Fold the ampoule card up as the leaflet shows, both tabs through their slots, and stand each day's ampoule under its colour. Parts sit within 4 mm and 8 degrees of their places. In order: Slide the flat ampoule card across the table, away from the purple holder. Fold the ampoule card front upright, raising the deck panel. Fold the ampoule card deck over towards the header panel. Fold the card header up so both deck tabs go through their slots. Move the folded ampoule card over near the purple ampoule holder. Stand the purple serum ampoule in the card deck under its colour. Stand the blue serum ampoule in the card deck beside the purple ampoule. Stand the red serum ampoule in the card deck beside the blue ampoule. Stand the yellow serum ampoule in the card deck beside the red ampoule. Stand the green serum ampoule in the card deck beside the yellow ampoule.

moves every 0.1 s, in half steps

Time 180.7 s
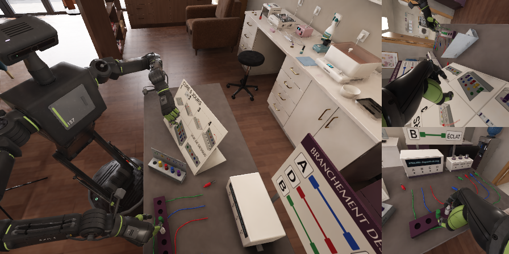C550 R466683292526586544587500450017t515524624i515569625m507543574r490540566l479540559e357630273 L484662402557582494510500599024t515480624i515426626m507457574r490460566l479461559e445640500

R500500486
hold
hold
R498498500
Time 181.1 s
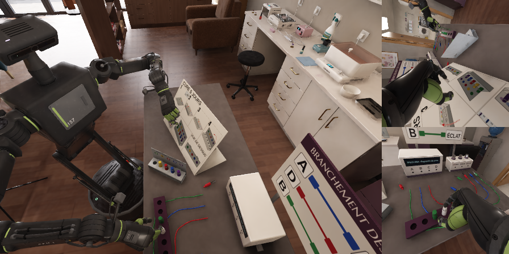C550 R467684290525586544587500451017t515524624i515569625m507543574r490540566l479540559e357630273 L484662403557582494510500599024t515480624i515426626m507457574r490460566l479461559e445640500

Re506496501
hold
R498498502
R499502504t500499501
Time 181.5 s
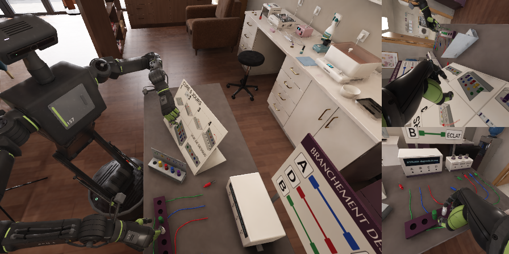C550 R467684290525586544587500451017t515524624i515569625m507543574r490540566l479540559e357629273 L484662402557582494510500599024t515480624i515426626m507457574r490460566l479461559e445640500

R504506514t500503500i500495499m500500499
R511514523t500502500i500498500m499501500
R514518524t500505499i500496499
R511520521t500504500i500497500
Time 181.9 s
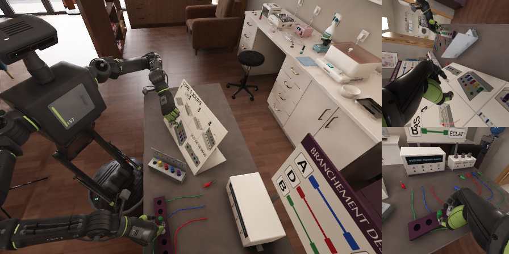C550 R469687294525586544587500451012t515527624i516566625m506544574r490540566l479540559e360631274 L484662403557582494510500599024t515480624i515426626m507457574r490460566l479461559e445640500

R506518513i500496500
R503514508t500503499i500497499m500500499r500500499l500500499
R501506504t500503500i500498500m501500500r500500501l500499500
Ri500498501m500500501
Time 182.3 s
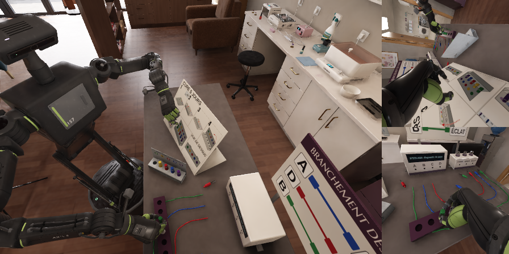C550 R470690296525586544587500451007t516531624i516563625m506544574r490540566l479539559e362632275 L484662402557582494510500599024t515480624i515426626m507457574r490460566l479461559e445640500

Rt499502501m500500501r500500501
Rt499503500i500496500
Rt499504500i500496500
Rt500502499i500496499r500500499
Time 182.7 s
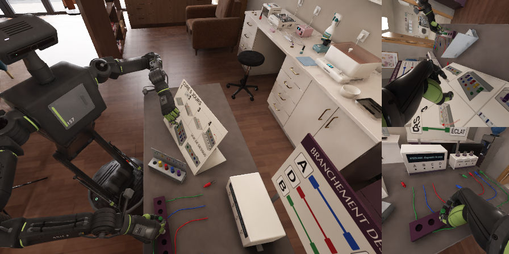C550 R470690296525586544587500451003t515533624i516560626m506544574r490540566l479539559e362632275 L484662403557582494510500599024t515480624i515426626m507457574r490460566l479461559e445640500

Rt501507498i501492497m500500498r500500498l500501499
R496482501t501511496i502488495m500500497r500500497l501500497
R496464501t502513496i502489496m500500497r500500497l501500497
R497456505m500500497r500500497l501501497e497478496
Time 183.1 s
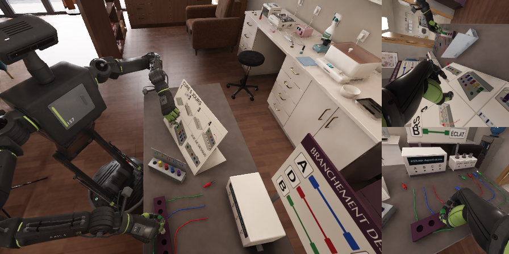C550 R470686296525586544587500451002t515534624i516558625m506544571r490540563l479539557e361631275 L484662402557582494510500599024t515480624i515426626m507457574r490460566l479461559e445640500

R496458511m500500497r500500497l501500497e497474496
R492464525500504500500m500500497r500500497l500500498e500484498
R488470544500508500500m500500497r500500497l500500498
R485472565500510500500
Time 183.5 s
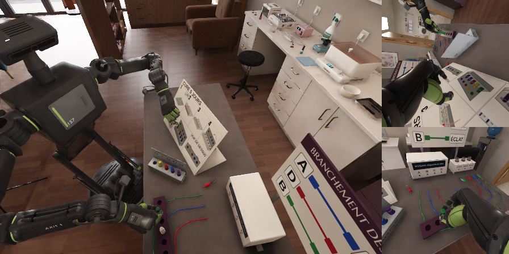C550 R468679303527586543585500447002t515534624i516558625m506544568r490540559l479540554e360627274 L484662402557582494510500599024t515480624i515426626m507457574r490460566l479461559e445640500

R480470582500514500500m500500497r500501497l500501498
R477468594500516500500
R476472600500516500500m500500497
R475482603500516502500m500500497r500501499l500501499
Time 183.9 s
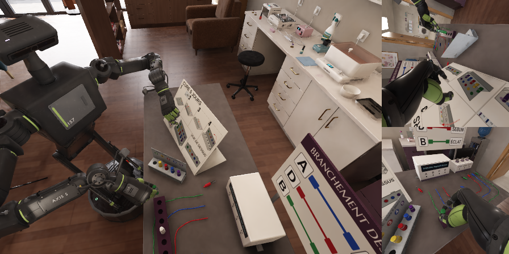C550 R462673323532587539578499438002t515534624i516558625m506544564r490541557l479540552e363627275 L484662403557582494510500599024t515480624i515426626m507457574r490460566l479461559e445640500

R475494603500518502500e556500520
R476506600500518500500
R476516600500516500500m500501500r499501499
R475524595500516502500
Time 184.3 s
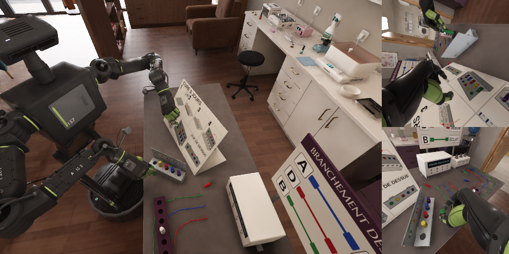C550 R457675345536587534569500428002t515534624i516558625m507545563r490542556l478541551e377629281 L484662403557582494510500599024t515480624i515426626m507457574r490460566l479461559e445640500

R476524586500514502500
R480520570500512500500
R485516553500510500500e546516540
R490510532e528506524
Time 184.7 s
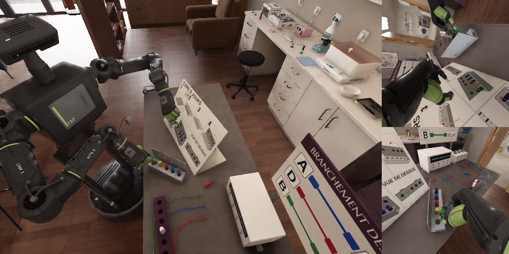C550 R453679359539587531563500422002t515534624i516558625m507545563r490542556l478541551e390635292 L484662403557582494510500599024t515480624i515426626m507457574r490460566l479461559e445640500

R492504517500502500500
hold
R496498501
R498498500
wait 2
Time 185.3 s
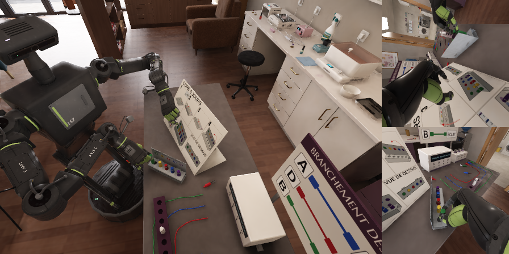C550 R453680360539587531562500422002t515534624i516558625m507545563r490542556l478541551e392635294 L484662403557582494510500599024t515480624i515426626m507457574r490460566l479461559e445640500

R508504499511500508500
R516510498522500515500
R515514492525500517500
R508516489522500515500
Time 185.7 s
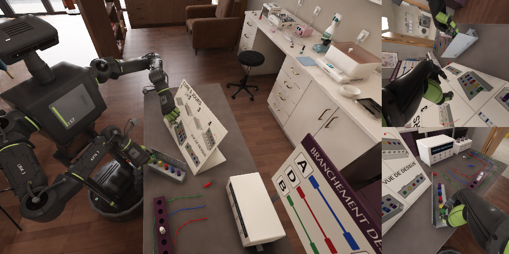C550 R456682360531586541562515423002t515534624i516558625m507545563r490542556l478541551e390637292 L484662403557582494510500599024t515480624i515426626m507457574r490460566l479461559e445640500

R503512492513500508500
R499508494
R501504496
R501502494
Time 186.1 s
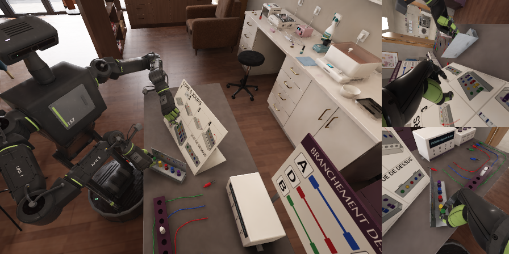C550 R457684359527584546561522424002t515534624i516558625m507545563r490542556l478541551e388639291 L484662403557582494510500599024t515480624i515426626m507457574r490460566l479461559e445640500

R496502501491500493500e507498505
R489506510482502486500
R488512514480500485500
R488518514480500487500
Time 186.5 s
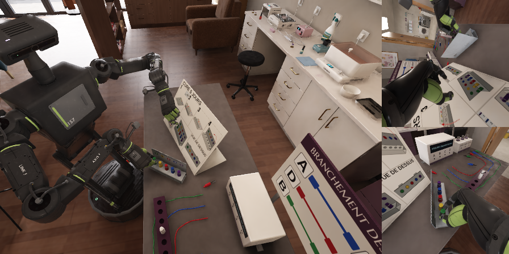C550 R456686360534586538562509422002t515534624i516558625m507545563r490542556l478541551e390640293 L484662403557582494510500599024t515480624i515426626m507457574r490460566l479461559e445640500

R489520510484500490500
R493520505491500493500
R494514501
R496508501t501509497i501492497e502500502
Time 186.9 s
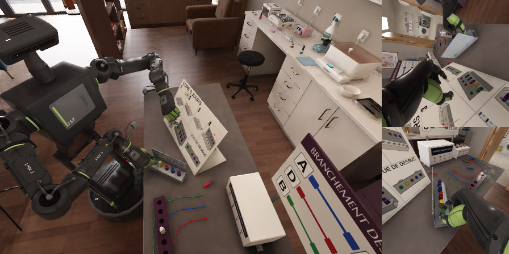C550 R455691362539587531562500422002t515534624i516558625m507545563r490542556l478541551e392643296 L484662403557582494510500599024t515480624i515426626m507457574r490460566l479461559e445640500

Rt500503499i500497499
R498500500t500499500i500501500
R498502500t500497500i500503500
Rt500495500i500504500
